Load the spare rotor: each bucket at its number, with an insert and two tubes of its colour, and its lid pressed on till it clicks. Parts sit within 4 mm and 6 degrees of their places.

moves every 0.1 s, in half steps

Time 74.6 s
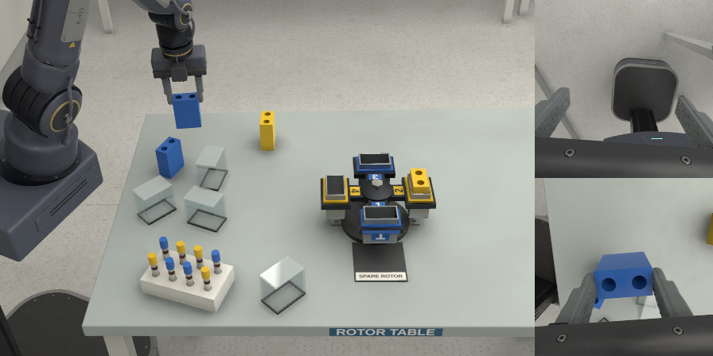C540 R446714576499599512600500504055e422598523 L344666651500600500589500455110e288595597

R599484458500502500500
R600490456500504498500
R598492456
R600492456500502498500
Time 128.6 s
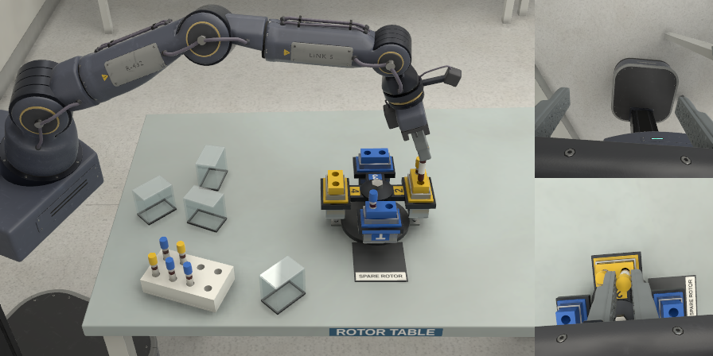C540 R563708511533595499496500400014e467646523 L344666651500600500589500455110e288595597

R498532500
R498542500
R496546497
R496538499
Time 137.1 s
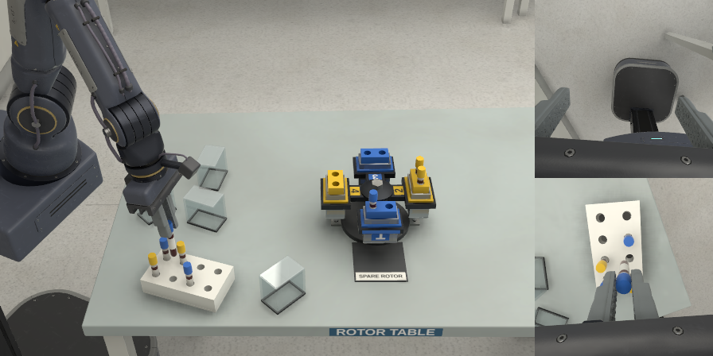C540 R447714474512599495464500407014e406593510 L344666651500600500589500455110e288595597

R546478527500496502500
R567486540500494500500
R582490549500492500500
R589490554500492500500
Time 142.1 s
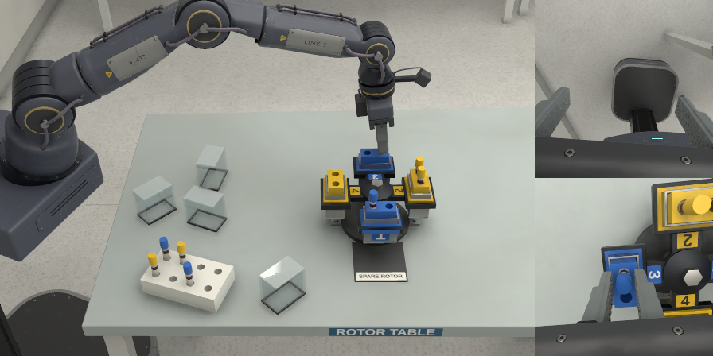C540 R548720536512599499496499400021e465641532 L344666651500600500589500455110e288595597

hold
hold
hold
hold
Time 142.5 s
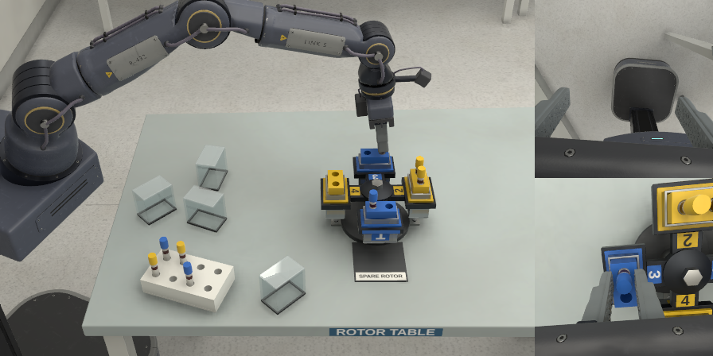C540 R548720536512599499496499400021e465641532 L344666651500600500589500455110e288595597

hold
hold
R498480500
R498462500500500500504
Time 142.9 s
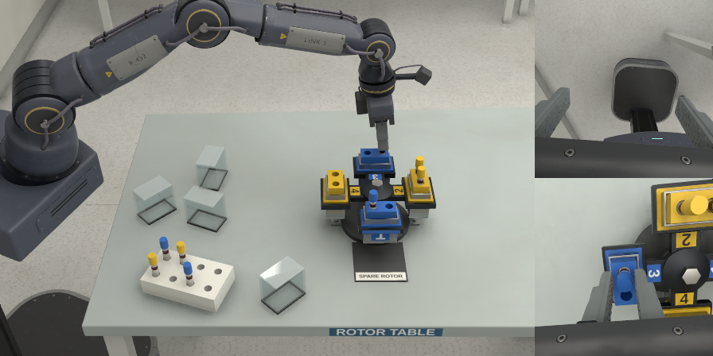C540 R548718536512599499496499400021e465641532 L344666651500600500589500455110e288595597

R492454497
R485456494500498500500
R462470482500494500500
R438484470500492502500
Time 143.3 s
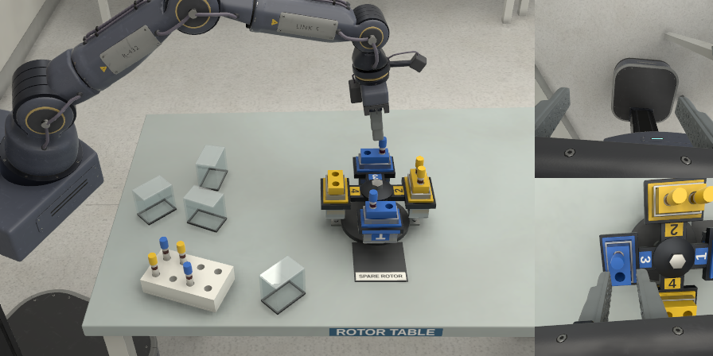C540 R543711533512599499499499400025e461634531 L344666651500600500589500455110e288595597

R413494460502490502500
R399498456501488504500
R396498454499488504500
R396500452499488504500
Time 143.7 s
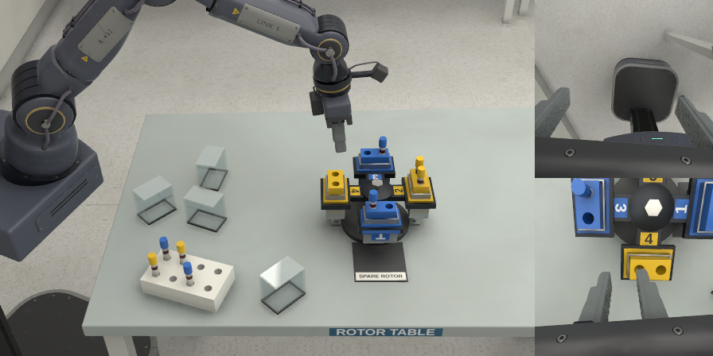C540 R522710524510600500507499400025e449617524 L344666651500600500589500455110e288595597

R394500454499488504500
R396502454499488504500
R398506452499488504500
R396508452499488506500
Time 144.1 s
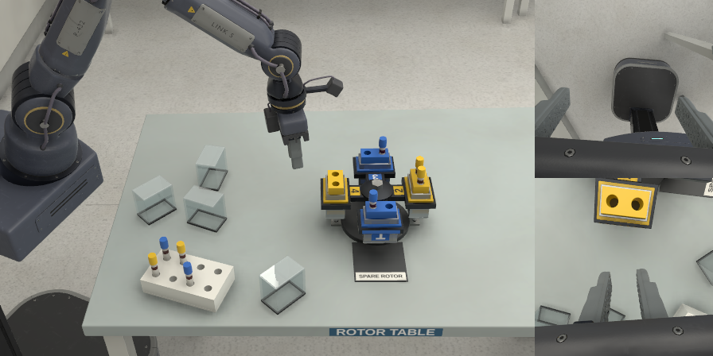C540 R500712514508600501516500401025e436606517 L344666651500600500589500455110e288595597

R396510454499488506500
R398512452499488504500
R398516452499490504500
R400518454499490504500
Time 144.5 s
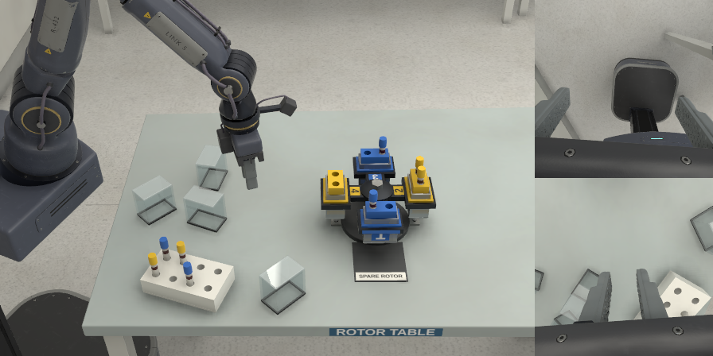C540 R478715504505600501525500403025e424599513 L344666651500600500589500455110e288595597

R400520454499488504500
R400522454499488504500
R400524452499488504500
R402526455497488504500
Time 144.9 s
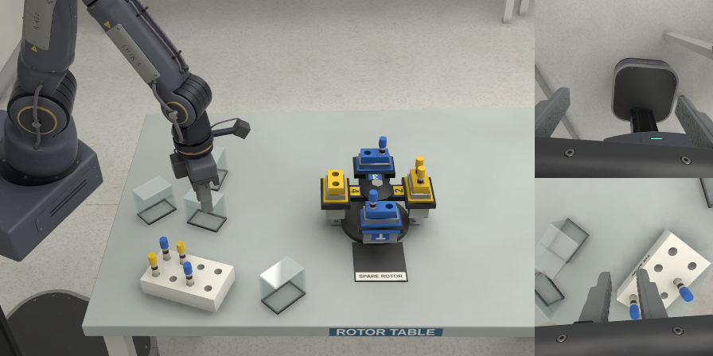C540 R457720494502600501533500406025e417596510 L344666651500600500589500455110e288595597

R406526455497490504500
R413526459499490504500
R430520467499492504500
R455512479498494502500
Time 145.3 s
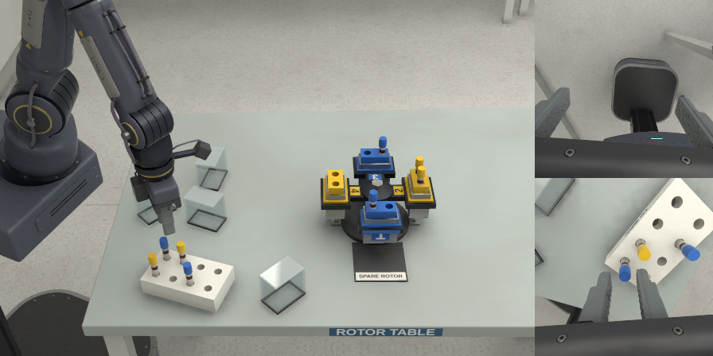C540 R441725487500600500539500408025e416596510 L344666651500600500589500455110e288595597

R475506488
hold
hold
hold
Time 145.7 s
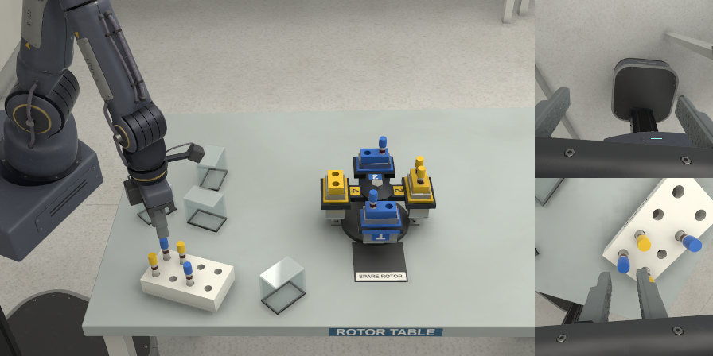C540 R439726486500600499540499408025e416596510 L344666651500600500589500455110e288595597

hold
hold
R500502498
hold
hold
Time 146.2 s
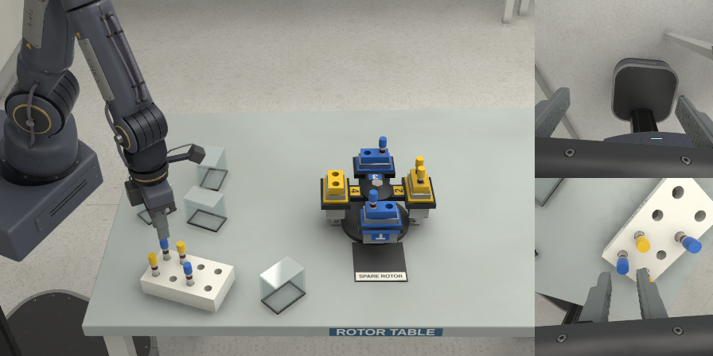C540 R440726486500600499540499408025e417596510 L344666651500600500589500455110e288595597

hold
R498512502502500500500
R498526502
R498536500502500500500
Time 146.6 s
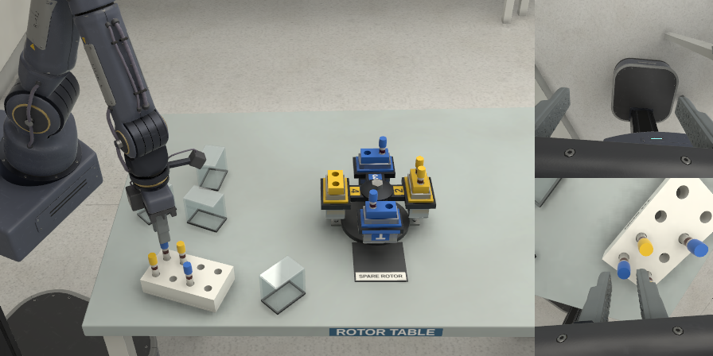C540 R439730486500600500540500408025e421598509 L344666651500600500589500455110e288595597

R498536500
R498534500
R500526500
R498516500
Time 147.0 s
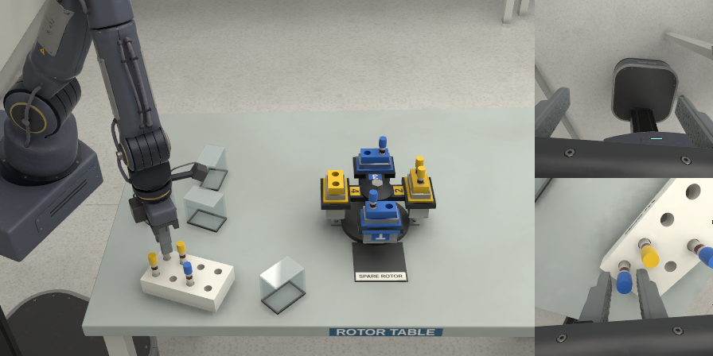C540 R440737486500600500540500408025e429603507 L344666651500600500589500455110e288595597

hold
hold
R500498500500500498481
hold
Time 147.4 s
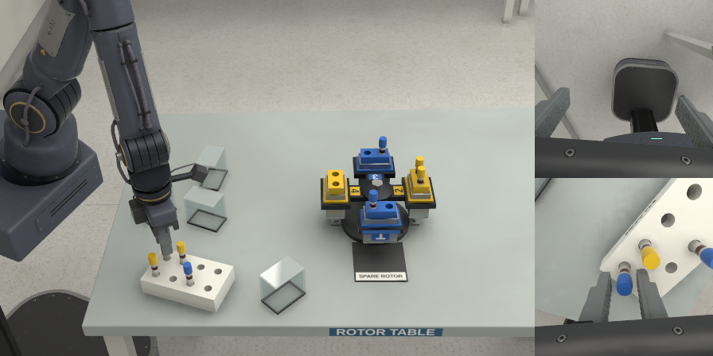C540 R439737486500600500540500408025e430603506 L344666651500600500589500455110e288595597

R498498500500500500500
hold
hold
hold
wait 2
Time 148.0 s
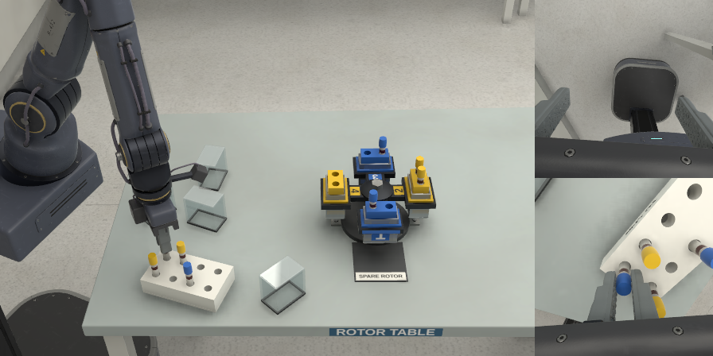C540 R439737486500600500540500408014e430603506 L344666651500600500589500455110e288595597

R498482498
R498462498
R500440502
R502426502
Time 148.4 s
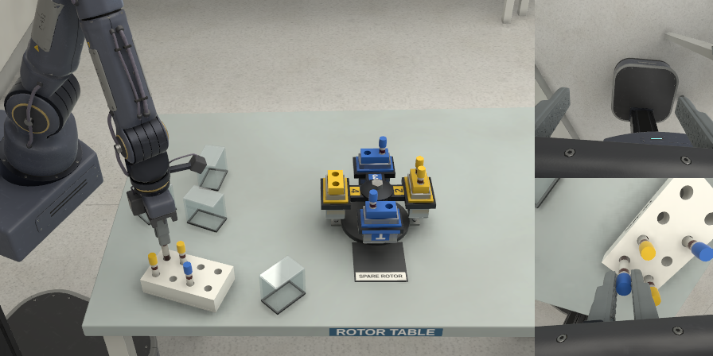C540 R440730486500600500540500408014e421599509 L344666651500600500589500455110e288595597

R506418503
R510422503498502500500
R517440507498504500500
R528464512500504500500
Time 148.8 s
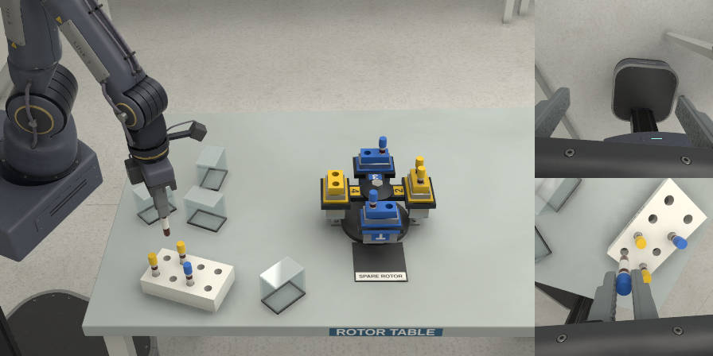C540 R442714487501600499539499408014e401592510 L344666651500600500589500455110e288595597

R553480524500506500500
R574488535500510500500
R586490543500512500500
R594490549502512500500
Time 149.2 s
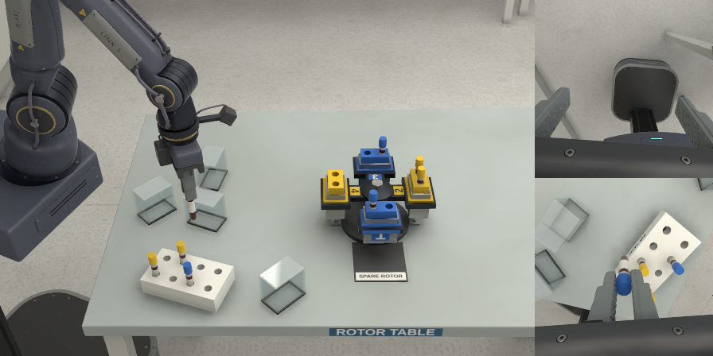C540 R456710494500600499533499406014e407593510 L344666651500600500589500455110e288595597

R596488549502512500500
R596488547500512498500
R596488547500512498500
R594488547500512498500
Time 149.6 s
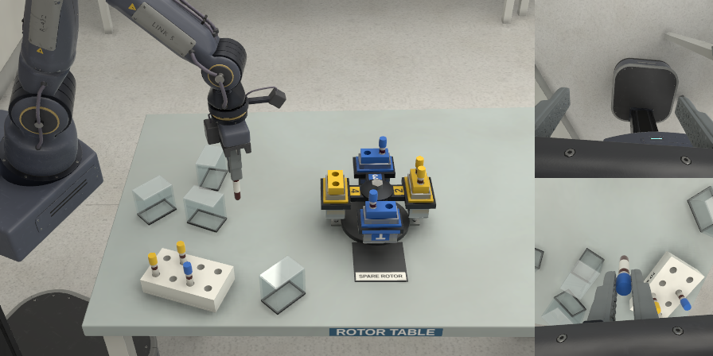C540 R477708505500600499524499403014e419597511 L344666651500600500589500455110e288595597

R598488549500514500500
R598488549500514500500
R596488547500512498500e562536516
R594488545500512498500
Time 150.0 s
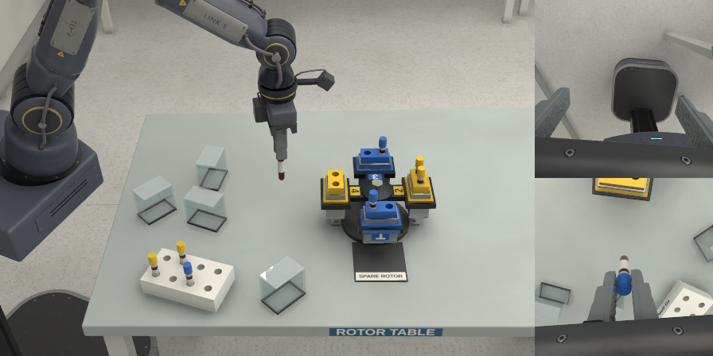C540 R499706516500600499515499401014e433604515 L344666651500600500589500455110e288595597

R594488545500512498500
R596488549500512498500
R596492549500512498500
R596496547500512498500
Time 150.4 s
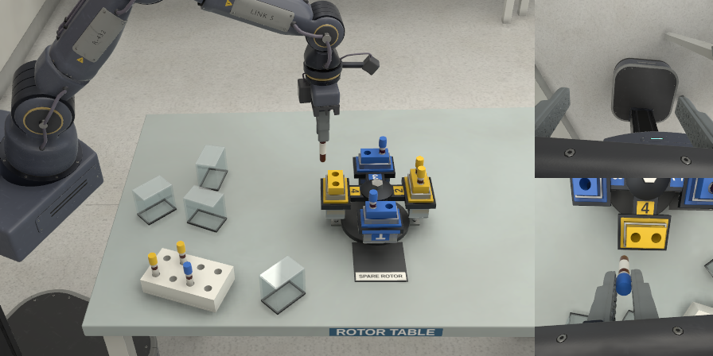C540 R519704526500600499506499400014e447615521 L344666651500600500589500455110e288596597

R592502544500512498500
R585504541500512498500
R566504532502510498500
R543504521
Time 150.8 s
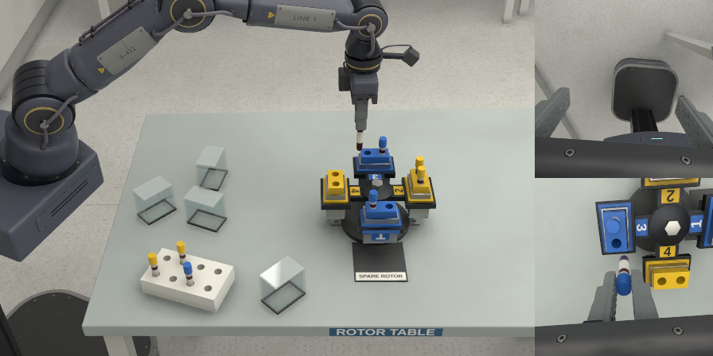C540 R537705535499600500497499400014e460632528 L344666651500600500589500455110e288596597

R519502509
R504498503
R498496500
hold
